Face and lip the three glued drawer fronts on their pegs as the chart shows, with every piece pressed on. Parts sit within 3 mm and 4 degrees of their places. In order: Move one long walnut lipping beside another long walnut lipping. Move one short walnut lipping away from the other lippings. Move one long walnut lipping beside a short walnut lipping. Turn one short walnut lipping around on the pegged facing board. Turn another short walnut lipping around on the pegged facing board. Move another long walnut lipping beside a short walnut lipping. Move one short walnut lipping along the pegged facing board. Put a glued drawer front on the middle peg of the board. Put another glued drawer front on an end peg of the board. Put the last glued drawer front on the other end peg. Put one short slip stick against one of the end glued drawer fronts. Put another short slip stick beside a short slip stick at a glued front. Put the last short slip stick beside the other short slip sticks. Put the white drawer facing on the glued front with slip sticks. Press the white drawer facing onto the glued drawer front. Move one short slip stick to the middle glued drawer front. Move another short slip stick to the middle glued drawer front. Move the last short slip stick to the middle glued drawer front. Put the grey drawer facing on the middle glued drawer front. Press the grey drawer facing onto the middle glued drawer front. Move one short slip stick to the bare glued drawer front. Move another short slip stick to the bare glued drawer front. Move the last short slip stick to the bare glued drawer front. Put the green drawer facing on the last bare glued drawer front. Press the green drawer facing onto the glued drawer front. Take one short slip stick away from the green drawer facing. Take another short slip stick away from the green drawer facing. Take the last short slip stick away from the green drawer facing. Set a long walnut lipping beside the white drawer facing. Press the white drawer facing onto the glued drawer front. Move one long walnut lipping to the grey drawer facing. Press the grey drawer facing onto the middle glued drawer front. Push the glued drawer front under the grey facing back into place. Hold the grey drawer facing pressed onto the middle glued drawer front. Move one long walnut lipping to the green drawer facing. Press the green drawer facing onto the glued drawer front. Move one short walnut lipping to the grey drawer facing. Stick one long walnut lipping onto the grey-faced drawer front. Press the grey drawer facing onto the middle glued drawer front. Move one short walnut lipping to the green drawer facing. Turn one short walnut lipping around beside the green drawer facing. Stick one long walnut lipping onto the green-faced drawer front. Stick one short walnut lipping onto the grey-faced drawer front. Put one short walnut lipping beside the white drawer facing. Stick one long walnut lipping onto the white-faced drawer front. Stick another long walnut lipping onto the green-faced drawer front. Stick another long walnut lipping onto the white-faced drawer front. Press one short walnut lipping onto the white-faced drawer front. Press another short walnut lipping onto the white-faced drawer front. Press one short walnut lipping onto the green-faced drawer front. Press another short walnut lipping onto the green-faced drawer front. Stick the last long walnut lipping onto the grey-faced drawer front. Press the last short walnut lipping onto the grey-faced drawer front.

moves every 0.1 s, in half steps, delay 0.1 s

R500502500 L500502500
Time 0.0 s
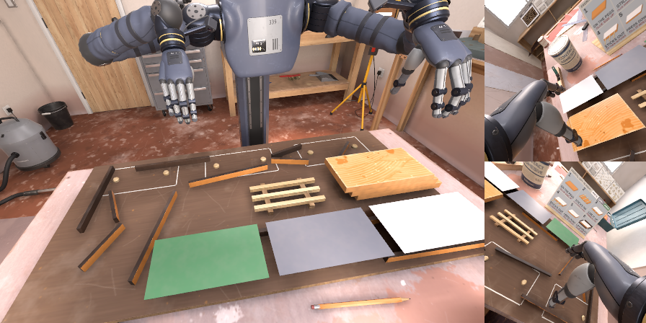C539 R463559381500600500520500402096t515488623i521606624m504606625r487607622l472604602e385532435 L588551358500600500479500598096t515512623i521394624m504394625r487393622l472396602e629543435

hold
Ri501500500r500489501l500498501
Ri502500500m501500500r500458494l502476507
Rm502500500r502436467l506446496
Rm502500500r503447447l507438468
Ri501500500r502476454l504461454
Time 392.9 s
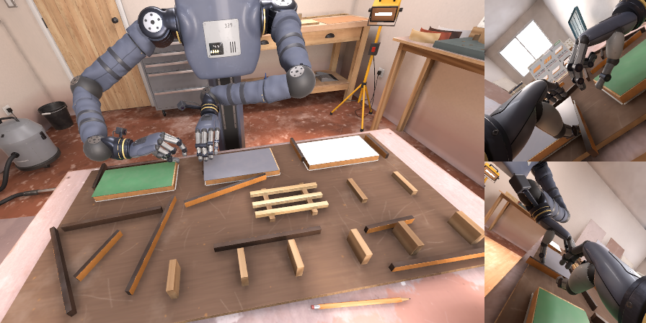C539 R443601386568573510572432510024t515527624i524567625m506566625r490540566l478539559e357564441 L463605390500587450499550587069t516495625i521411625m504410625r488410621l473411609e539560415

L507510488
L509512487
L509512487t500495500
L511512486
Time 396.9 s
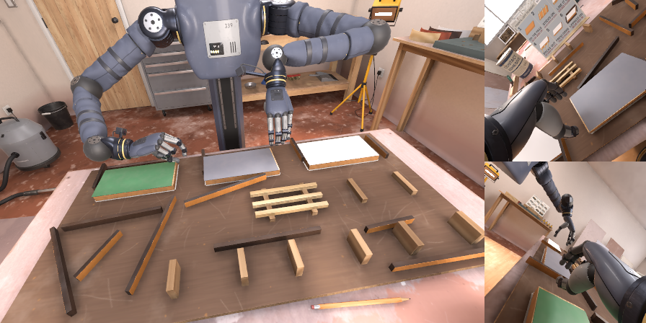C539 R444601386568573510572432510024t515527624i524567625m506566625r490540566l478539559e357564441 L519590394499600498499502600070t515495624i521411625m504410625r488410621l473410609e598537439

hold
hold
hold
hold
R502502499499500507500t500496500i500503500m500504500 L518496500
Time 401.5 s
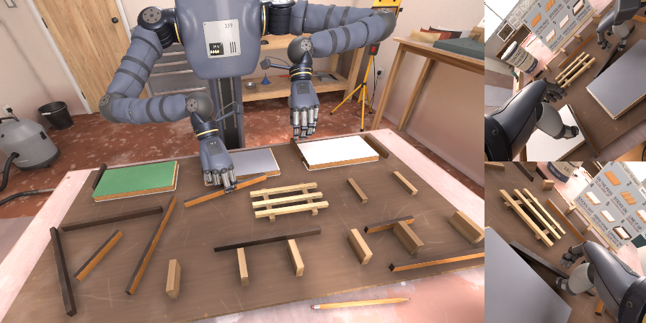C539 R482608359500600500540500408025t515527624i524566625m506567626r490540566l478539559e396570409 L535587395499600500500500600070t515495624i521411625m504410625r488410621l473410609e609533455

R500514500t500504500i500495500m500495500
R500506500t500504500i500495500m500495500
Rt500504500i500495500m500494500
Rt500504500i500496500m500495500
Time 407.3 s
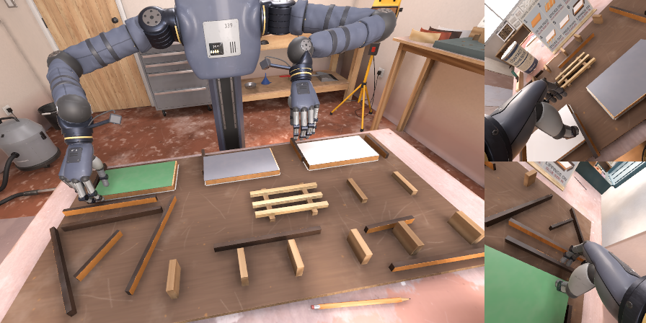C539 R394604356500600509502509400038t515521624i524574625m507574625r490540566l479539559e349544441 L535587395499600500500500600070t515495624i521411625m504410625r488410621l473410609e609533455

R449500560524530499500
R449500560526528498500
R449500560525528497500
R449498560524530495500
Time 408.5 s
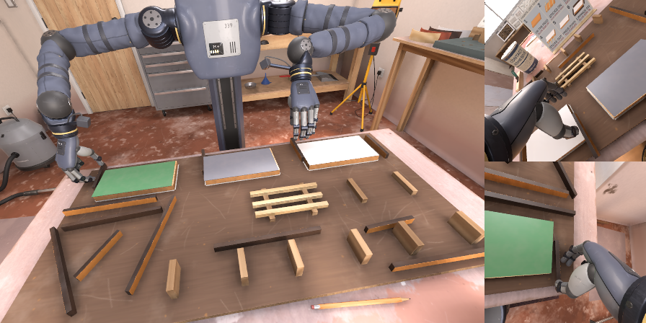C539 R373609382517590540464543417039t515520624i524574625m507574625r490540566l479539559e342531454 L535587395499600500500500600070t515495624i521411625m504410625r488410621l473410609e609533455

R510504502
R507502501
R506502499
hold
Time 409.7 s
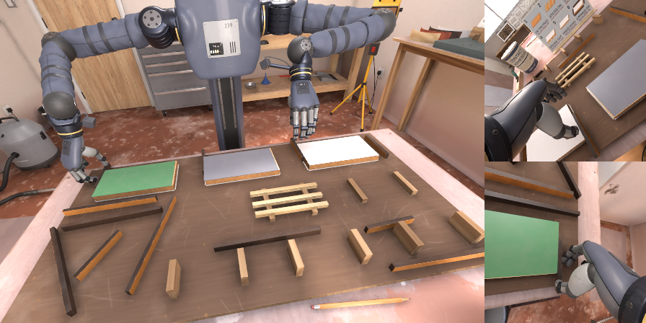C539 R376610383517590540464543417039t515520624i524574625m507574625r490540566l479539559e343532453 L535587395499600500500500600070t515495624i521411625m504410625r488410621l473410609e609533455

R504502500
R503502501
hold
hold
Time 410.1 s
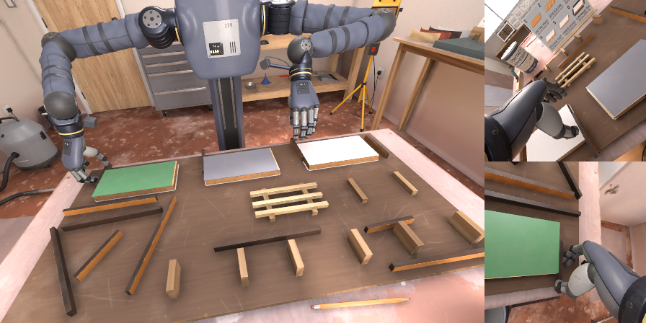C539 R377610383517590540464543417039t515520624i524574625m507574625r490540566l479539559e343532453 L535587395499600500500500600070t515495624i521411625m504410625r488410621l473410609e609533455

hold
R502502499
R503502501
R504502500
hold
R504500500
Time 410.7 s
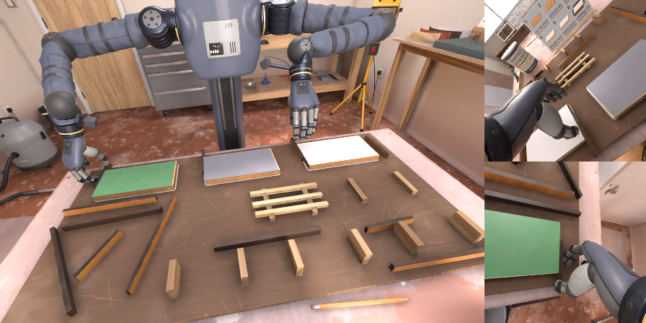C539 R377610383517590540464543417039t515520624i523574625m507574625r490540566l479539559e343532453 L535587395499600500500500600070t515495624i521411625m504410625r488410621l473410609e609533455

R504500500
hold
Ri501499500
hold
Ri501498500
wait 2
R499500498
R495500498i500498500
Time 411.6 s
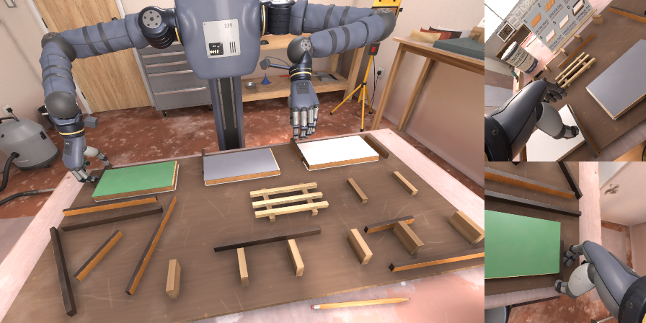C539 R377610383517590540464543417040t515520624i524575625m507574625r490540566l479539559e343532453 L535587395499600500500500600070t515495624i521411625m504410625r488410621l473410609e609533455

R497496499i500498500
R500492500
R503494501t500500501
Ri500499500
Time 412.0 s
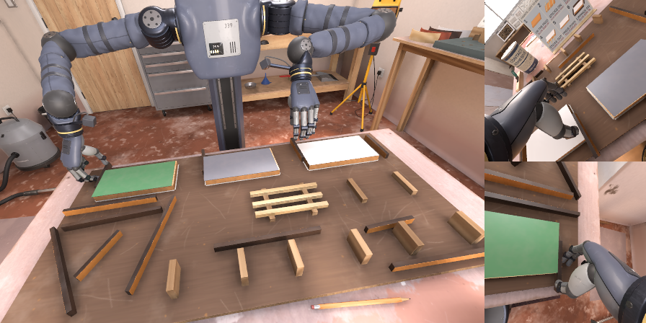C539 R376608383517590540464543417039t515520624i524573626m507574625r490540566l479539559e342532454 L535587395499600500500500600070t515495624i521411625m504410625r488410621l473410609e609533455

R505502502i500499500
R507502501i500499500
hold
hold
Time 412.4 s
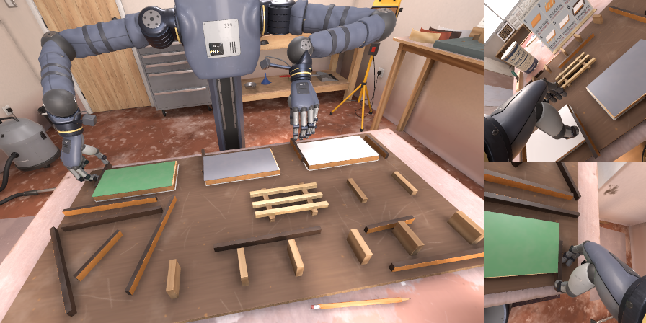C539 R377608383517590540464543417040t515520625i524575626m507574625r490540566l479539559e342532454 L535587395499600500500500600070t515495624i521411625m504410625r488410621l473410609e609533455

hold
hold
Ri501498499
Ri501497499
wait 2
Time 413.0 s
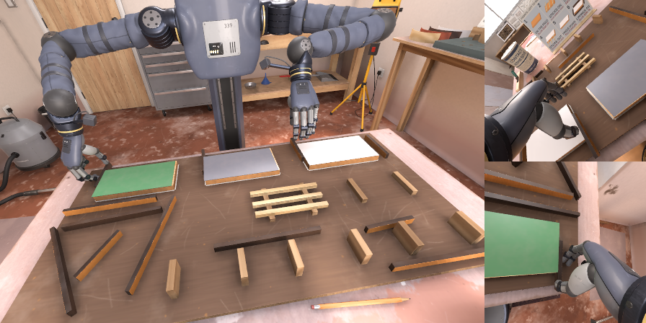C539 R377608383517590540464543417040t515520625i524575625m507574625r490540566l479539559e342532454 L535587395499600500500500600070t515495624i521411625m504410625r488410621l473410609e609533455

R500500496
R497500488
R500500473i500497500
R505500460
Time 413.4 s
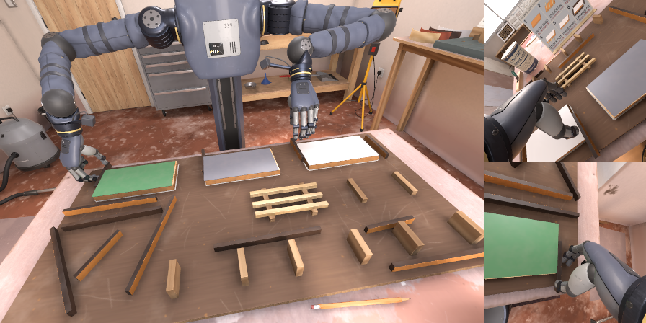C539 R376608381517590540464543417039t515520625i524573625m507574625r490540566l479539559e343533452 L535587395499600500500500600070t515495624i521411625m504410625r488410621l473410609e609533455

R507500450i499500500
R509500449i500501500
R510500453
R512500461i500502500
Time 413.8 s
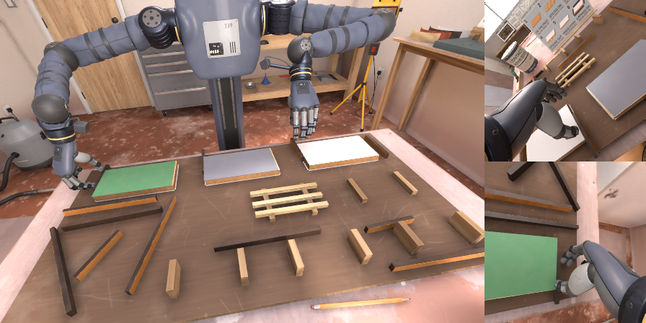C539 R378608372517590540464543417039t515520625i523572625m507574625r490540566l479539559e346539446 L535587395499600500500500600070t515495624i521411625m504410625r488410621l473410609e609533455

R515500477
R519500493
R513500500
R508502503
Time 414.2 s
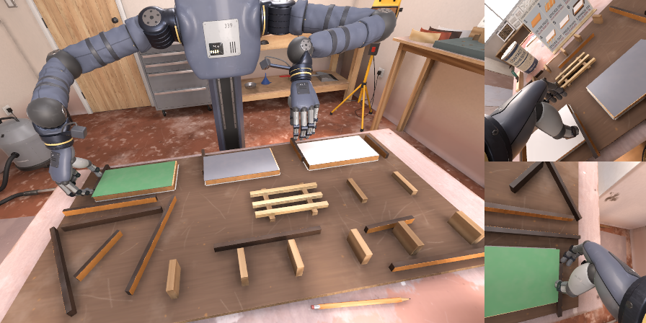C539 R381607367517590540464543417039t515520625i524574625m507574625r490540566l479539559e348543441 L535587395499600500500500600070t515495624i521411625m504410625r488410621l473410609e609533455

R505502502
R504502500
R504502500
R504502500
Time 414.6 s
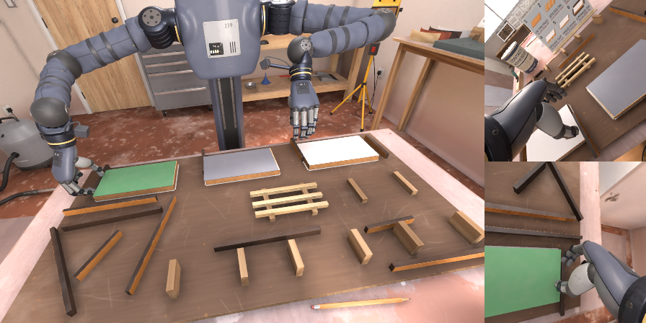C539 R382607367517590540464543417040t515520625i523574625m507574625r490540566l479539559e349543441 L535587395499600500500500600070t515495624i521411625m504410625r488410621l473410609e609533455

R503502501
hold
hold
R496494497
R496486495
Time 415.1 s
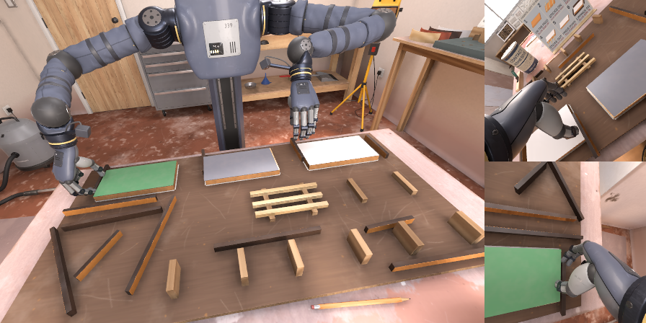C539 R382607367517590540464543417040t515520625i523574625m507574625r490540566l479539559e349543441 L535587395499600500500500600070t515495624i521411625m504410625r488410621l473410609e609533455

R507476501496502502500
R527470514489502505500
R553476532480502510500
R576488546473502513500
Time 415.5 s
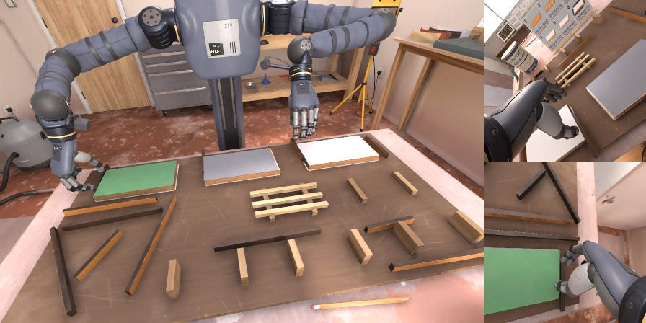C539 R384602367516592536462539416040t515520625i523574625m507574625r490540566l479539559e348541442 L535587395499600500500500600070t515495624i521411625m504410625r488410621l473410609e609533455

R586498549469502515500
R588504548469502515500e504508494
R589510550469502515500e515528480
R588512548468504516500
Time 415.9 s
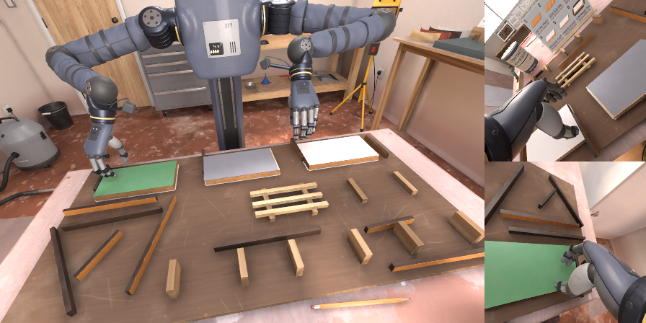C539 R401601377506599514458515410040t515520625i523574625m507574625r490540566l479539559e347541444 L535587395499600500500500600070t515495624i521411625m504410625r488410621l473410609e609533455

R585516547469504513500
R576518543470502512500
R553516532475502512500
R530512516479502512500
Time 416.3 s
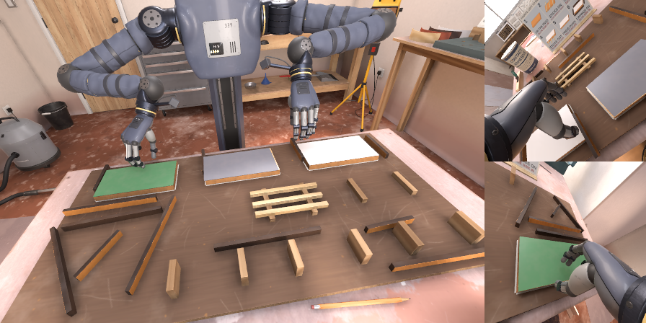C539 R419603387496599490456489411040t515520625i523574625m507574625r490540566l479539559e355556437 L535587395499600500500500600070t515495624i521411625m504410625r488410621l473410609e609533455

R513508509483500511500
R504506505484500508500
R501508502484500508500
R500512500486500509500
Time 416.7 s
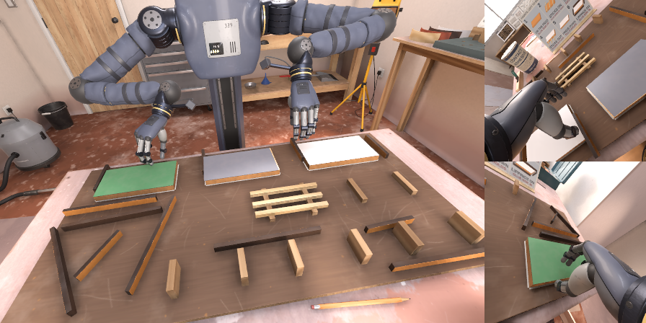C539 R423604389488596476457473414040t515520625i523574625m507574625r490540566l479539559e360563436 L535587395499600500500500600070t515495624i521411625m504410625r488410621l473410609e609533455

R502516499
R503518496498500501500
R501512493
R501506493
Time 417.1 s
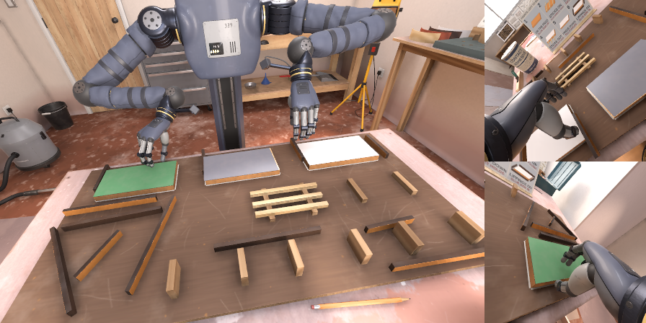C539 R423607388485594470458466416040t515520625i523574625m507574625r490540566l479539559e361566436 L535587395499600500500500600070t515495624i521411625m504410625r488410621l473410609e609533455

R501502493
R501502493
R502502495
Rt501502499
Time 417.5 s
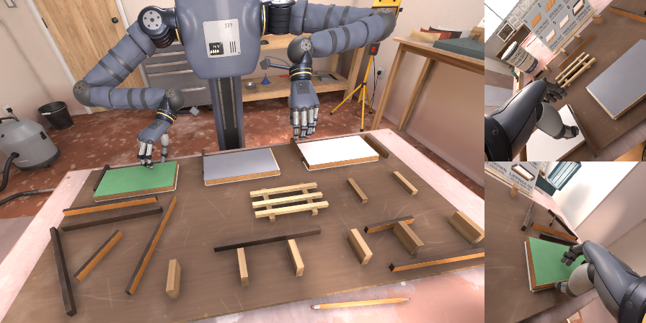C539 R423607387485594470458466416041t514518625i523574625m507574625r490540566l479539559e361566436 L535587395499600500500500600070t515495624i521411625m504410625r488410621l473410609e609533455

Rt502502499
Rt503503499
hold
Rt503504500
Rt503504500
R500498504
R498490510t503504500
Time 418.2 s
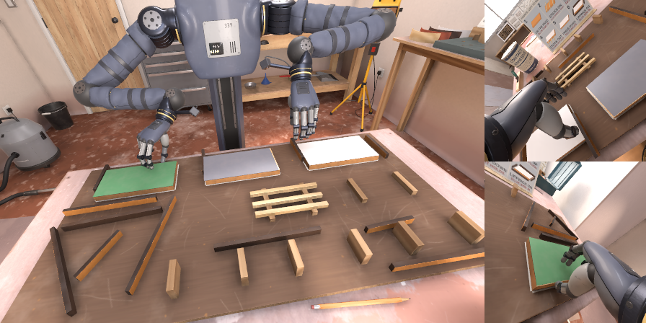C539 R423607387485594470458466416041t514518624i523574625m507574625r490540566l479539559e361566436 L535587395499600500500500600070t515495624i521411625m504410625r488410621l473410609e609533455

R499482507505500497500t503504500e492484493
R499478503513500494500t500500501e490476489
R499486498518500491500t499498500
R496496493522498489500
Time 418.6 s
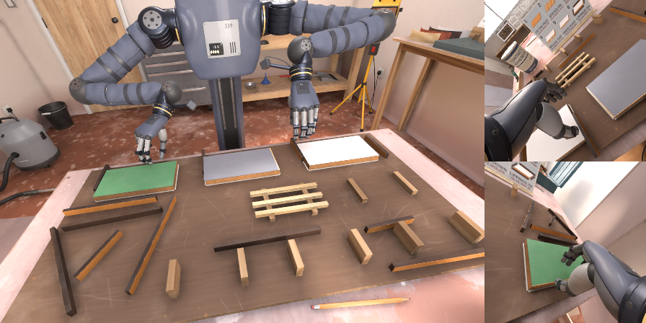C539 R423603388488596475457473414038t517522625i523574625m507574625r490540566l479539559e360563435 L535587395499600500500500600070t515495624i521411625m504410625r488410621l473410609e609533455

R488498479524492490500
R481496465524486490500t499499500
R475494452524480490500
R468494444524476490500
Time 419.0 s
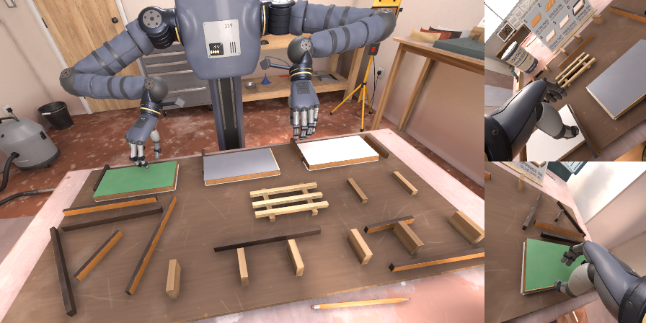C539 R420602383496600493462492408040t516520624i523574625m507574625r490540566l479539559e355556436 L535587395499600500500500600070t515495624i521411625m504410625r488410621l473410609e609533455

R467494441524474490500
R466498439524474490500
R468500438523474493500
R468502438524474495500
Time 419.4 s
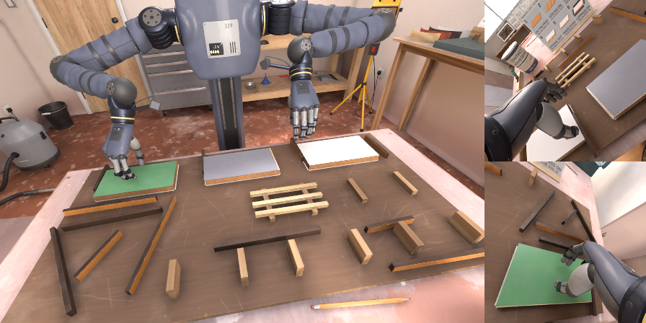C539 R413601371502599512481512403040t515519624i523574625m507574625r490540566l479539559e351547438 L535587395499600500500500600070t515495624i521411625m504410625r488410621l473410609e609533455

R468506440525474497500
R468508440524474499500
R471510441525474501500
R473512444522476500500
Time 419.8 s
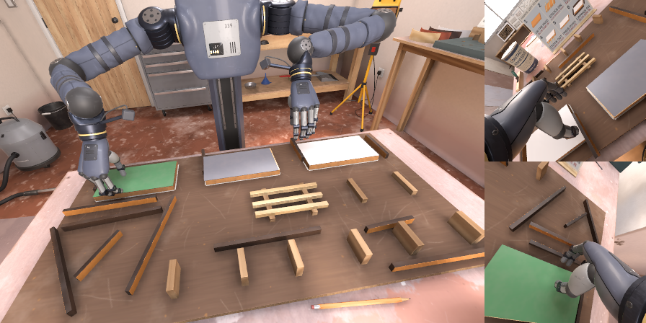C539 R405602358500595531500531405040t515519624i523574625m507574625r490540566l479539559e355547432 L535587395499600500500500600070t515495624i521411625m504410625r488410621l473410609e609533455

R478512455518480500500
R485510469512484503500
R492506484508492503500
R496502493
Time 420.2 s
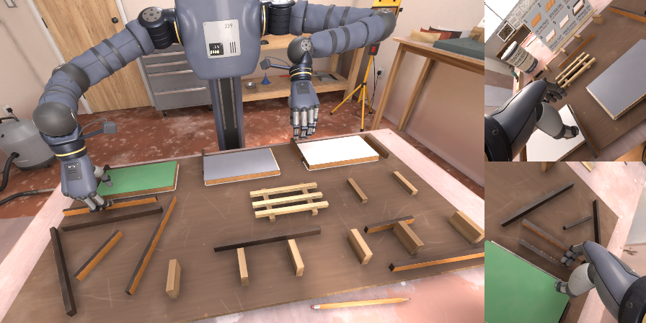C539 R401604350494590543513544411040t515519624i523574625m507574625r490540566l479539559e363550422 L535587395499600500500500600070t515495624i521411625m504410625r488410621l473410609e609533455

hold
hold
hold
R500520500498498501500
R501534502e499502503
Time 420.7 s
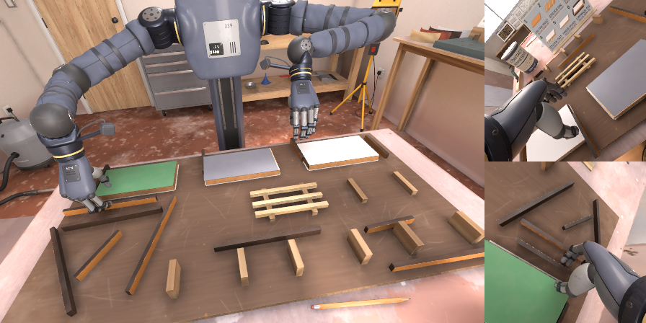C539 R401604350494590543513543411040t515519624i523574625m507574625r490540566l479539559e363550421 L535587395499600500500500600070t515495624i521411625m504410625r488410621l473410609e609533455

R501530506
R497518508
R497512512
R499504516
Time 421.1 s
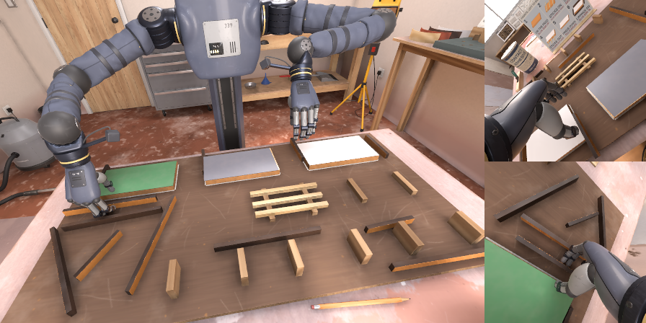C539 R401609351493590542513543411040t515519624i523574625m507574625r490540566l479539559e363551422 L535587395499600500500500600070t515495624i521411625m504410625r488410621l473410609e609533455

R500502518
R497502517
R496502515
R498502514
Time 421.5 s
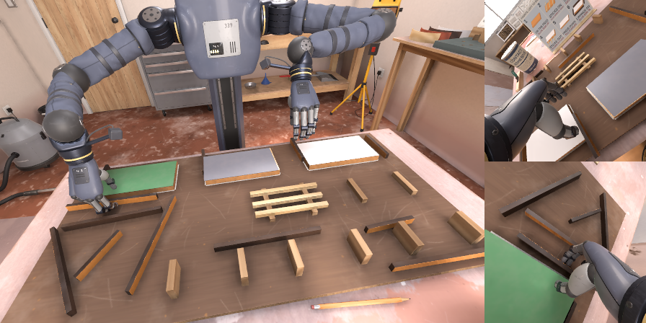C539 R400609354493590542513543411040t515519624i523574625m507574625r490540566l479539559e360550425 L535587395499600500500500600070t515495624i521411625m504410625r488410621l473410609e609533455

R502502513
R500502509
R500502504
R499502503
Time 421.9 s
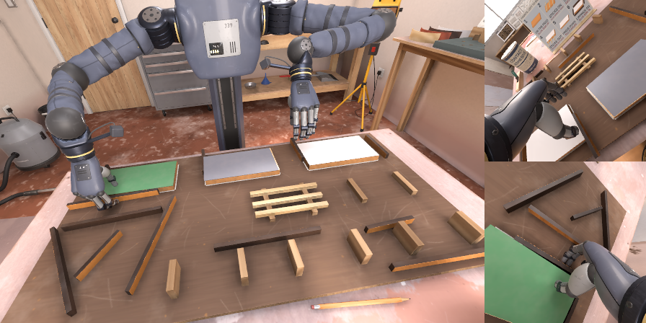C539 R400609357493590542513543411040t515519624i523574625m507574625r490540566l479539559e359550427 L535587395499600500500500600070t515495624i521411625m504410625r488410621l473410609e609533455

R499502503
hold
R502502504
hold
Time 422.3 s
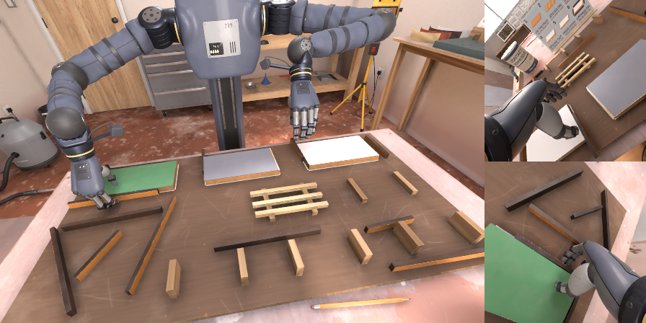C539 R399610358493590542513543411040t515519624i523574625m507574625r490540566l479539559e358550427 L535587395499600500500500600070t515495624i521411625m504410625r488410621l473410609e609533455

R501502502
R499502503
R500502504
R500502504
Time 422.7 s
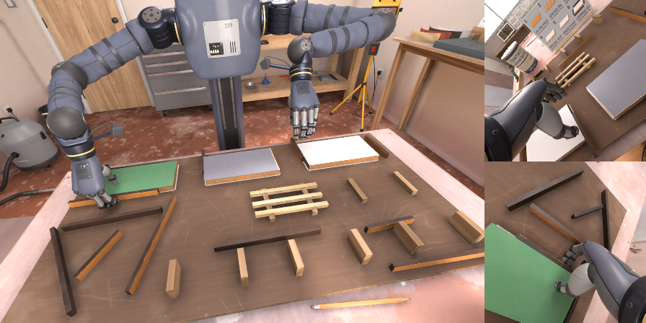C539 R399610358493590542513543411040t515519624i523574625m507574625r490540566l479539559e358549428 L535587395499600500500500600070t515495624i521411625m504410625r488410621l473410609e609533455

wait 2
Rm500499500
hold
Rm499499500
Ri500499501
R502502499
R501498493m500498500
R503492488i500498500
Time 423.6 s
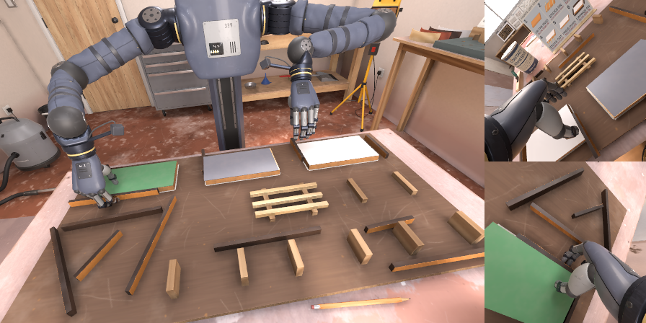C539 R399610359493590542513543411040t515519624i524575626m506574625r490540566l479539559e358549428 L535587395499600500500500600070t515495624i521411625m504410625r488410621l473410609e609533455

R505472493497502499500i500499499m501500500
R509458505496504500500i500500499
R519466524488512499500m500501500
R531484541481520498500
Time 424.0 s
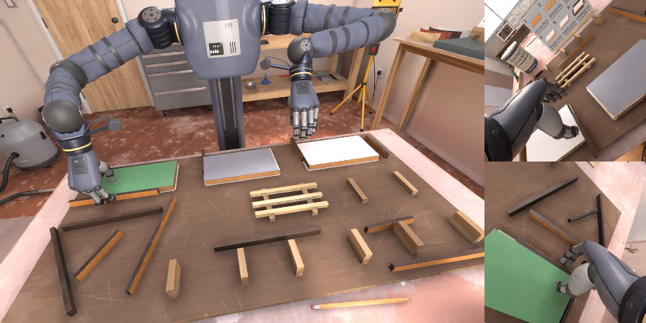C539 R401603358494592540511540409039t515519624i523573625m507574625r490540566l479539559e356547430 L535587395499600500500500600070t515495624i521411625m504410625r488410621l473410609e609533455

R538494550475526499500
R541496553473528500500
R544500554474526502500
R546504553475526503500
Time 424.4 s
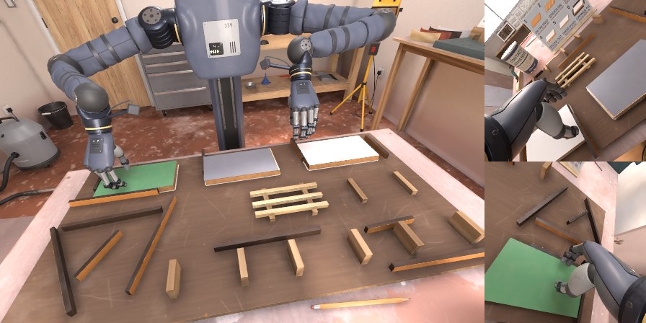C539 R409601369501598522493522403040t515519624i524573625m506574625r490540566l479539559e351545438 L535587395499600500500500600070t515495624i521411625m504410625r488410621l473410609e609533455

R546506553475528503500
R546508553476528505500
R544510554475528508500
R543514552475526508500e534550474
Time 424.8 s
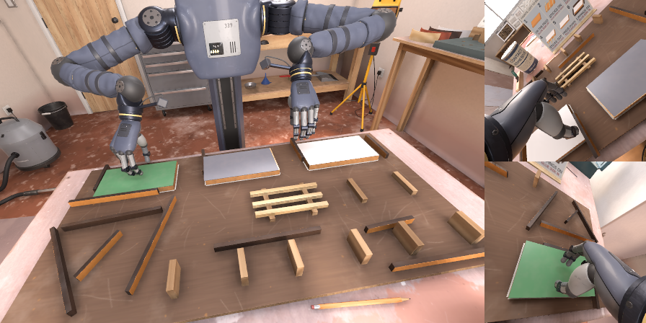C539 R418602378501600505475505403040t515519624i524573625m506574625r490540566l479539559e352549438 L535587395499600500500500600070t515495624i521411625m504410625r488410621l473410609e609533455

R542514546476524510500
R537512540478522511500
R524510526480514510500
R511508513480506510500
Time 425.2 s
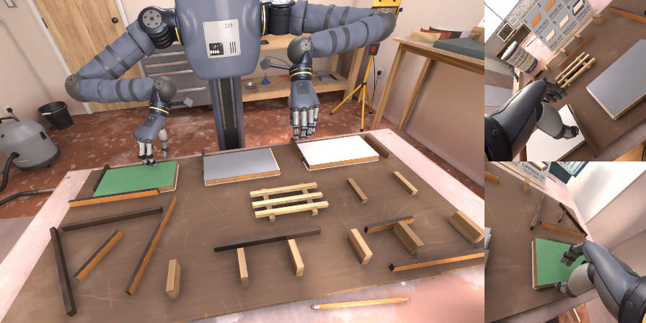C539 R426604388494599487458485410040t515519624i524573625m506574625r490540566l479539559e360562433 L535587395499600500500500600070t515495624i521411625m504410625r488410621l473410609e609533455

R505504506480502510500
R502506504483500511500
R501516502488500508500
R502524499494500505500
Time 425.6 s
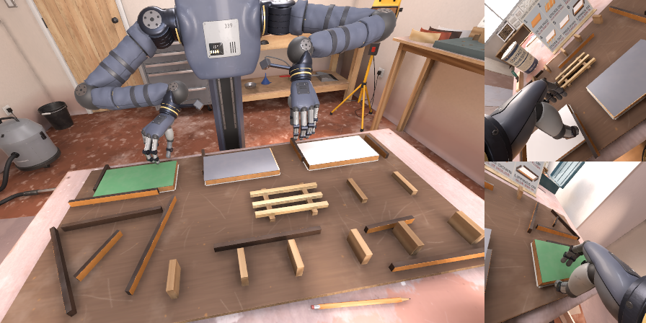C539 R427604390486595472457469415040t515519624i524573625m506574625r490540566l479539559e365567432 L535587395499600500500500600070t515495624i521411625m504410625r488410621l473410609e609533455

R502518495
R501508493
R502502490
R503502492
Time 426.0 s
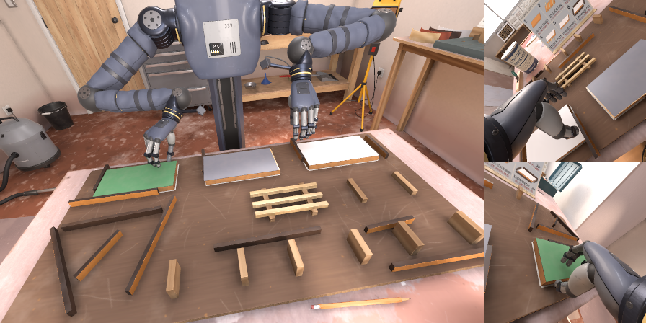C539 R427607389484594470458466416040t515519624i524573625m506574625r490540566l479539559e366569432 L535587395499600500500500600070t515495624i521411625m504410625r488410621l473410609e609533455

hold
hold
Rt501502500
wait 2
R500498504t502502500
R498490510t502503500
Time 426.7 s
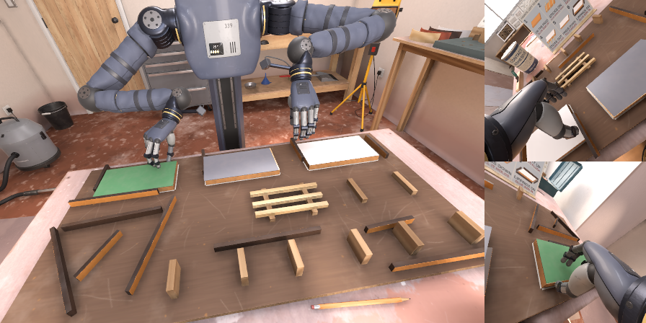C539 R428607388484594470458466416040t514519624i524573625m506574625r490540566l479539559e366569432 L535587395499600500500500600070t515495624i521411625m504410625r488410621l473410609e609533455

R498482505505500497500t501502500
R498480501513500494500t499500500e489478492
R498486496518500491500t499499500
R496494493523500489500
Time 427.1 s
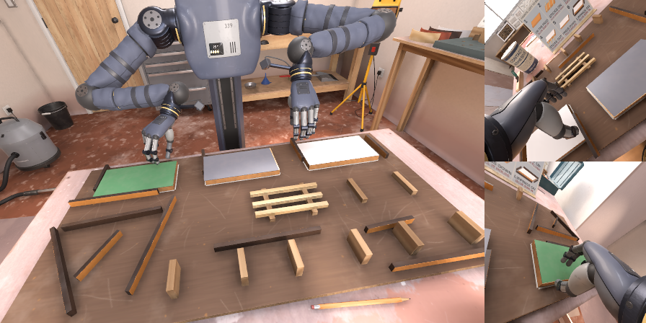C539 R427603389487596476457472414038t515521624i524573625m506574625r490540566l479539559e364565431 L535587395499600500500500600070t515495624i521411625m504410625r488410621l473410609e609533455

R488496475527498487500t500499500
R476494456529498486500
R468494440531498485500
R463494429531498482500
